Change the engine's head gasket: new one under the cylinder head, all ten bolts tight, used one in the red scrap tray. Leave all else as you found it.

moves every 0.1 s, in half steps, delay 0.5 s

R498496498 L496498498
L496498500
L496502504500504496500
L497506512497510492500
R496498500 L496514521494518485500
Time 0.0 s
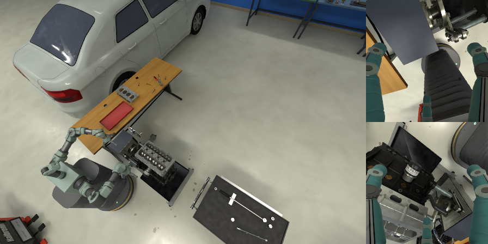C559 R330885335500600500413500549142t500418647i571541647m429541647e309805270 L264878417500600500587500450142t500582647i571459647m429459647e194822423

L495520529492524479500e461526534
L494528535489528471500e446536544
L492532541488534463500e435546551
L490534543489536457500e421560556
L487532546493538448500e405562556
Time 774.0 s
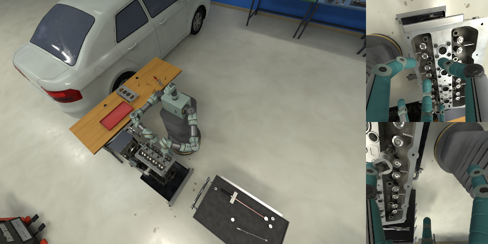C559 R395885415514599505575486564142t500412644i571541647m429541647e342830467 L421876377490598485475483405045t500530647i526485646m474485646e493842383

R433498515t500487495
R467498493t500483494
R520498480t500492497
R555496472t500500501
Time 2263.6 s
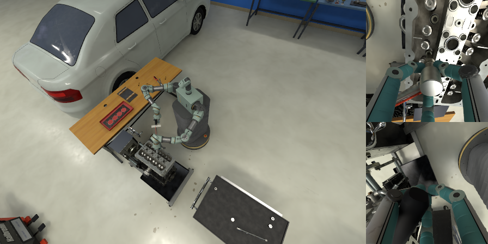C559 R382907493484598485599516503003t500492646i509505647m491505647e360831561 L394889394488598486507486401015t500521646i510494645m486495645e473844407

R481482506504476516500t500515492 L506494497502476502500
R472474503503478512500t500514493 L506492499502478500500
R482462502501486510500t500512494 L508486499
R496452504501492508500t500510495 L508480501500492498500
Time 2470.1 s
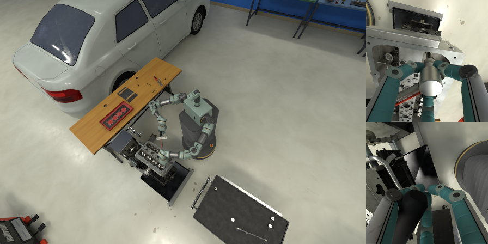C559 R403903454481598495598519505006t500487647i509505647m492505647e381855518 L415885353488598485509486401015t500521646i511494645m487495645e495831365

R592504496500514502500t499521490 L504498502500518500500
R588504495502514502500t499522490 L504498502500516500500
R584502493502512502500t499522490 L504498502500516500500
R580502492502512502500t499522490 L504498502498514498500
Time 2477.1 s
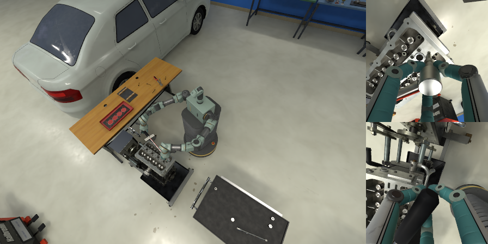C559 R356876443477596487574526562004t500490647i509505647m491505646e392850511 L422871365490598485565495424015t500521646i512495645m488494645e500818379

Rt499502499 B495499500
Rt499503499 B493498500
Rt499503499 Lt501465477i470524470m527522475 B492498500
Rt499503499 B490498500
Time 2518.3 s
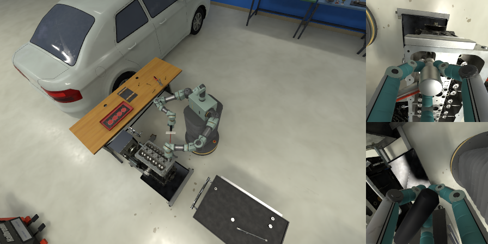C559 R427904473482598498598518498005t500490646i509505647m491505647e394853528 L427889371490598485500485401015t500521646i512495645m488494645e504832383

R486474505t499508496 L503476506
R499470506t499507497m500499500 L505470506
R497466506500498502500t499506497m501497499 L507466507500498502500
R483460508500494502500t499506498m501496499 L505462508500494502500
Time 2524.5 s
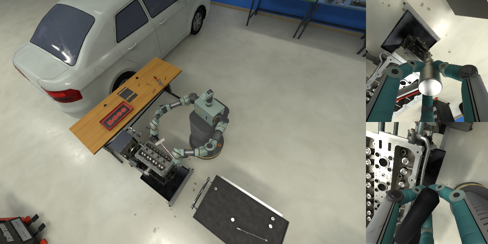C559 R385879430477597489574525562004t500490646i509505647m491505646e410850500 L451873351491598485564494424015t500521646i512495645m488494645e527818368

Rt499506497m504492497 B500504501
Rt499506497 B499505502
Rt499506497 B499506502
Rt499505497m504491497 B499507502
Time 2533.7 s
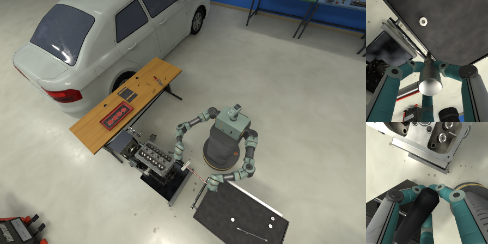C559 R449879362479597486564525573004t500490646i509505647m491505646e464850435 L527873295494598484575494434015t500521645i512495645m488494645e600818323

Rt499506497 Lt501466477 B500501500
Rt499506497 Lt501466477 B500502500
Rt499506497m503492498 Lt501466477 B500503501
Rt499506497 Lt501466477 B500504501
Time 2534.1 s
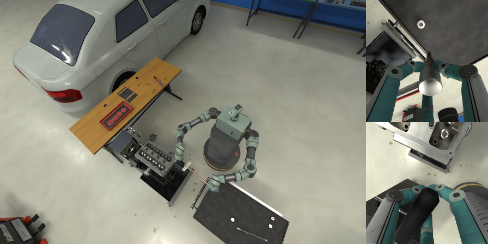C559 R451879361479597486564525573004t500490646i509505647m491505646e465850434 L529873294494598484575494435015t500521645i512495645m488494645e601818322

Rt499506498 Lt501466477 B500505502
Rt499506497 Lt501466477 B499506502
Rt499507497 Lt501466477 B499507502
Rt499507497 Lt501466477 B499508502
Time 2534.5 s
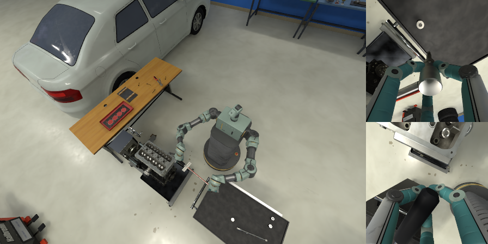C559 R451879361479597486564525573004t500490646i509505647m491505646e466850434 L529873293494598484575494435015t500521645i512495645m488494645e602818322

Rt499507497m504492496 Lt501466477 B500508503
Rt499507497 Lt501466477 B499509503
Rt499507497 Lt501466477 B499510503
Rt499506497 Lt501466477 B499511503
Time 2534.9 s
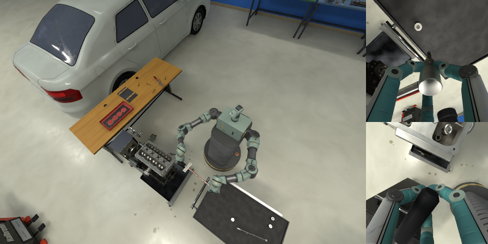C559 R453879358479597486563525574005t500490646i509505647m491505647e468850432 L532873292494598484576494435015t500521645i512495645m488494645e604818320

Rt499506497 Lt501466477 B499511504
Rt499506497m503492497 Lt501466477 B499512504
Rt499506497 Lt501466477 B499512504
Rt499506497 Lt501466477 B499512503
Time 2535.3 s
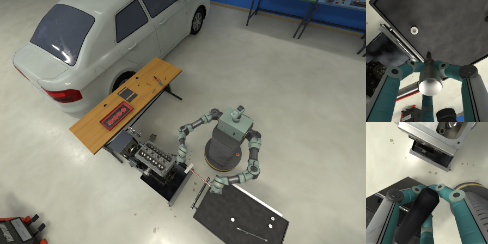C559 R456879356479597485563525574004t500490646i509505647m491505646e470850429 L535873290494598483576494436015t500521645i512495645m488494645e607818319

Rt499506497 Lt502466477 B499511504
Rt499506497m503492498 Lt502466477 B499511504
Rt499506497 Lt502466477 B499511504
Rt499506498 Lt502466477 B499511503
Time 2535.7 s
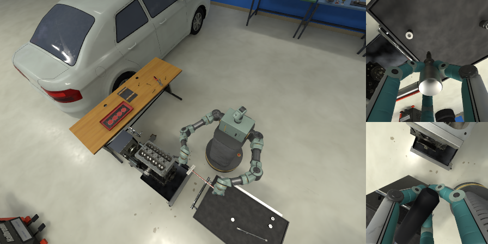C559 R462879352479597485562525575004t500490646i509505647m491505646e475850425 L541873286494598483577494436015t500521645i512495645m488494645e613818316

Rt499506497 Lt502466477 B500511503
Rt499506497 Lt502466477 B500510503
Rt499507497 Lt502466477 B499509503
Rt499506498 Lt502466477 B499508503
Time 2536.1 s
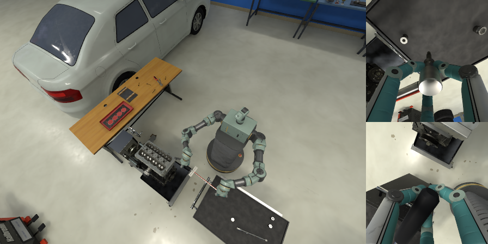C559 R466879348479597485561525575004t500490646i509505647m491505646e478850422 L546873283494598483578494437015t500521645i512495645m488494645e617818314

Rt499506498 L503494506498498500500t502466477 B499507502
Rt499507497 Lt502466477 B500506502
Rt499507497 Lt502466477 B500505501
Rt499507497m504491497 L502494502t502466477 B500505501
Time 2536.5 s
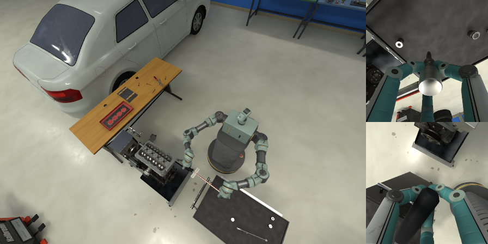C559 R470879344479597485560525576005t500490646i509505647m491505647e482850418 L551873280494598483578494438015t500521645i512495645m488494645e622818312

Rt499507496m504491496 Lt502466477
Rt499507496 Lt502466477 B500502501
Rt499507496 Lt502466478 B500502501
Rt499506497 Lt502466477 B499506502
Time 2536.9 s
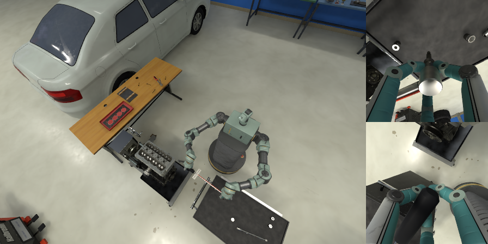C559 R474879342479597485560525576005t500490647i509505647m491505647e485850415 L555873278495598483579494439015t500521645i512495645m488494645e626818310

Rt499506497 Lt502466477 B499510503
Rt499506497 Lt502466477 B499511504
Rt499506497 Lt502466478
Rt499506497 Lt502466478 B500503501
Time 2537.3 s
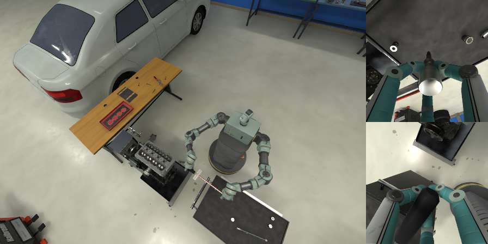C559 R475879341479597485560525576004t500490646i509505647m491505646e485850415 L556873277494598483579494439015t500521645i512495645m488494645e627818309

Rt499506497 Lt502466477 B501502500
Rt499506497 Lt502466477 B501503501
Rt499506497 Lt502466477 B501505502
Rt499506498 Lt502466478 B501507503
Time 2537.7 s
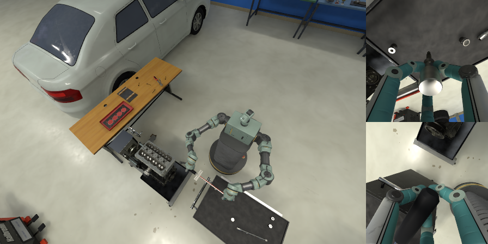C559 R478879338480597484559525577004t500490646i509505647m491505646e488850412 L559873276495598483579494439015t500521645i512495645m488494645e630818308

Rt499506498 Lt502466478 B501508503
Rt499506498m503492498 Lt502466477 B501509503
Rt499507497 Lt502466477 B501510503
Rt499507497 Lt502466477 B502510503
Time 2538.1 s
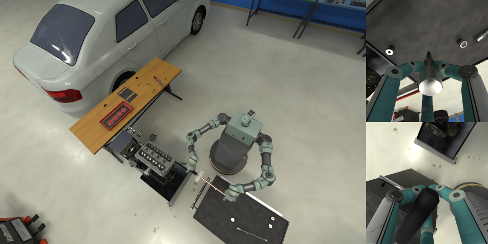C559 R479879337480597484559525577004t500490646i509505647m491505646e490850410 L560873275495598483580494440015t500521645i512495645m488494645e632818307

Rt499507497 Lt502466478 B502510504
Rt499507497 Lt502466478 B502511504
Rt499507497 Lt502466478 B502512504
Rt499507497m504491496 Lt502466477 B502512504
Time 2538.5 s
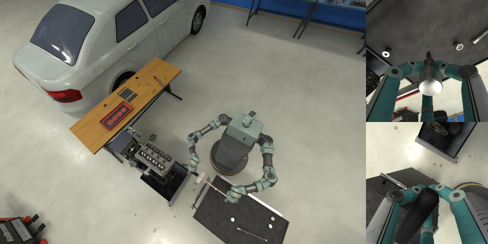C559 R483879333480597484558525577005t500490647i509505647m491505647e492850407 L565873271495598483580494441015t500521645i512495645m488494645e636818304

Rt499507497 Lt502466477 B501511504
Rt499507496 Lt502466478 B501510504
Rt499507497 Lt502466478 B502510503
Rt499506497 Lt502466478 B502509503
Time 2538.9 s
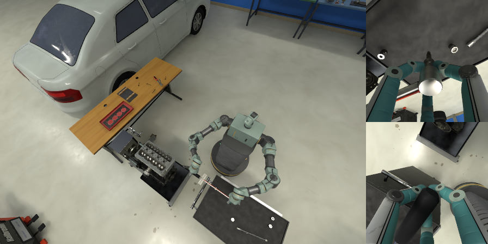C559 R486879329480597484558525578005t500490647i509505647m491505647e495850404 L568873268495598483581494441015t500521646i512495645m488494645e639818302

Rt499506497 Lt502466477 B501509503
Rt499506497 Lt502466477 B501507503
Rt499506497 Lt502466478 B501506502
Rt499506497 Lt502466478 B501505502
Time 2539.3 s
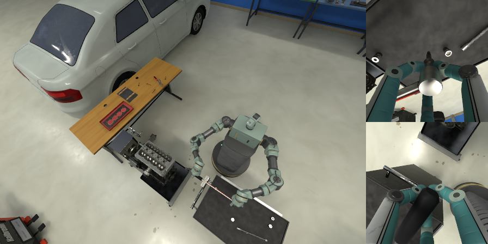C559 R491879324480597484557525579004t500490646i509505647m491505646e499850398 L574873264495598483581494442015t500521646i512495645m488494645e645818299

Rt499506497 Lt502466478 B500504501
Rt499506497 Lt502466477m524524476
Rt499506497 Lt502466477
Rt499506497 Lt502466478 B501501501
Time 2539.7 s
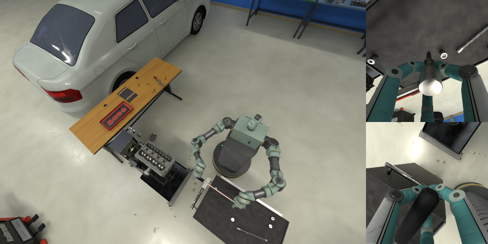C559 R494879321480597484556525579004t500490646i509505647m491505646e501850396 L577873262495598483582494443015t500521645i512495645m488494645e647818297

Rt499506497 Lt502466478i467523468 B501503501
Rt499506497 Lt502466478 B501504501
Rt499506497m503492497 Lt502466478 B501506502
Rt499506497 Lt502466478 B501507503
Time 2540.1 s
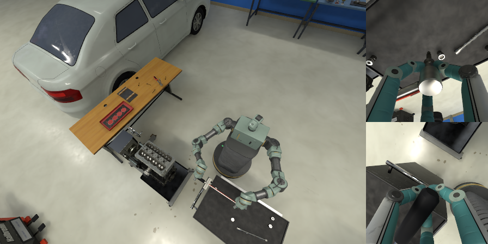C559 R495879320480597484556525579004t500490646i509505647m491505646e502850394 L579873261495598483582494443015t500521646i512495645m488494645e649818296

Rt498506497 Lt502466477 B501508503
Rt498506497 Lt502466477 B501509503
Rt498506497 Lt502466478 B502510503
Rt498506498 Lt502466478 B502510504
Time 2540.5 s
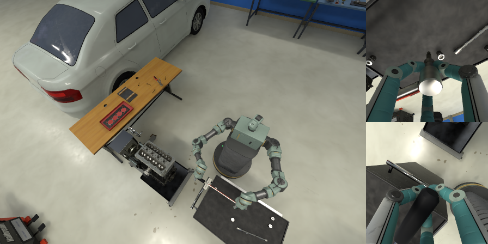C559 R495879319480597484556525579004t500490646i509505647m491505646e503850393 L580873260496598482582494443015t500521646i512495645m488494645e649818296

Rt498506498m503492498 Lt502466478 B502511504
Rt498506498 Lt502466478 B501511504
Rt498507497 Lt502466478 B502512503
Rt498507497 Lt502466478 B502511504
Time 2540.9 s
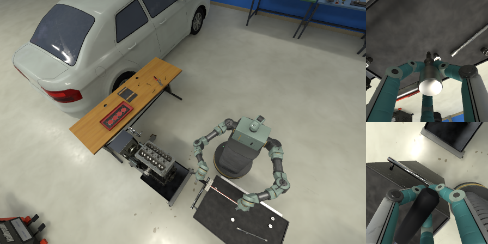C559 R499879316480597483555525580004t500490646i509505647m491505646e505850390 L584873258496598482582494444015t500521645i512495645m488494645e653818294

Rt498507497 Lt502466478 B502511504
Rt498507497 Lt502466478 B501510504
Rt498507497 Lt502466478 B501509503
Rt498507496m504492496 Lt502466478 B501508503
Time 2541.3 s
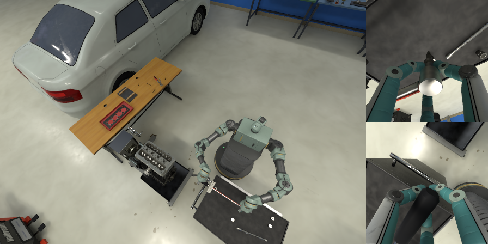C559 R503879311481597483554525580005t500490647i509505647m491505647e509850386 L588873254496598482583494445015t500521646i512495645m488494645e657818291

Rt498507496 Lt502466478 B501507502
Rt498507496 Lt502466478 B501506502
Rt498506497 Lt502466478 B501504501
Rt498506497m504492497 Lt502466478 B501503501
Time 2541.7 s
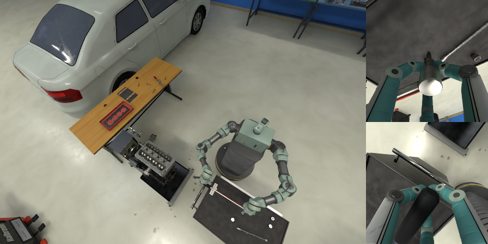C559 R508879307481597483553525581005t500490647i509505647m490506647e512850382 L593873250496598482584494446015t500521646i512495645m488494645e662818288

Rt498506497 Lt502466478
Rt498506497 Lt502466478
Rt498506497 Lt502466478 B500502501
Rt498506498 Lt502466478 B500503502
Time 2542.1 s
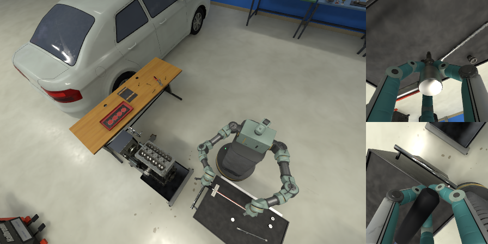C559 R511879304481597483553525581004t500491646i509505647m491505646e515850379 L597873248496598482584494446015t500521646i512495645m488494645e665818286

Rt498506498 Lt502466478 B501505502
Rt499506498 Lt502466478 B501506502
Rt499506497 Lt502466478 B501508502
Rt499506497 Lt502466478 B501509503
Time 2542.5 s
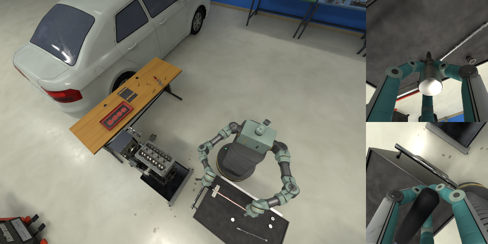C559 R511879303481597483553525581004t500491646i509505647m491505646e516850378 L598873248496598482584494446015t500521646i512495645m488494645e666818286

Rt499506497 Lt502466478 B502510504
Rt499506497m503492498 Lt502466478 B502511504
Rt499506497 Lt502466478 B502511504
Rt499506497 Lt502466478 B502511504
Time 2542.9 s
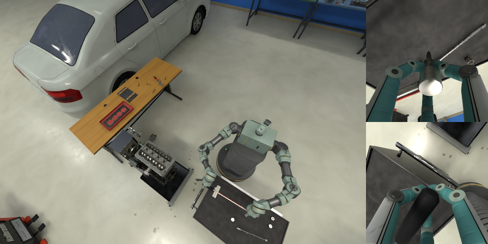C559 R513879302481597483552525581004t500490647i509505647m491505646e517850377 L600873247496598482584494447015t500521646i512495645m488494645e668818285

Rt499506497m504491497 Lt502466478 B502511504
Rt499506497 Lt502466478 B501511504
Rt499506497 Lt502466478 B501511503
Rt499506497 Lt502466478 B501510503
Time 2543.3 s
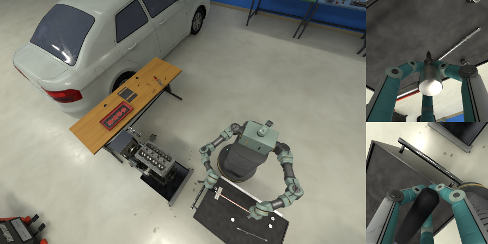C559 R517879298481597483552525582004t500490647i509505647m491505647e520850373 L604873244496598482585494447015t500521646i512495645m488494645e672818283

Rt499506497m504491496 Lt502466478 B502509503
Rt499506497 Lt502466478 B502507503
Rt498506497 Lt502466478 B501506502
Rt498506498 Lt502466478 B500504501
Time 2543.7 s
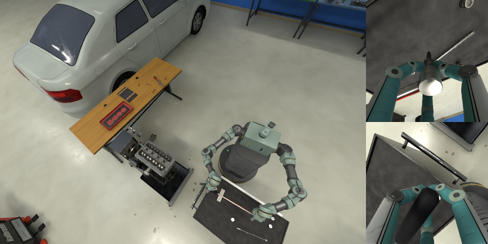C559 R522879294481597482551525583005t500490646i509505647m491505647e524850369 L609873240497598482585494448015t500521646i512495645m488494645e676818280

Rt498506497 Lt502466478 B500503501
Rt498506497 Lt502466478
Rt498506497 Lt502466478 B500501501
Rt498506497 Lt502466478 B500502501
